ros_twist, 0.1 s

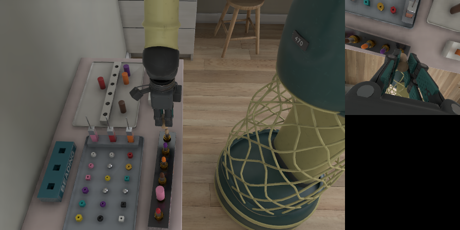R 575 -26 146, -1 -1 -100, -41 -91 1, 19. Camera 716 446 796, -20 -57 -79, -94 34 0

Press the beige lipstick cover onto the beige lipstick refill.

twist: {linear: {x: -0.001, y: 0.012, z: -0.003}, angular: {x: 0.00, y: 0.00, z: 0.00}}
gripper: {position: 0.000}
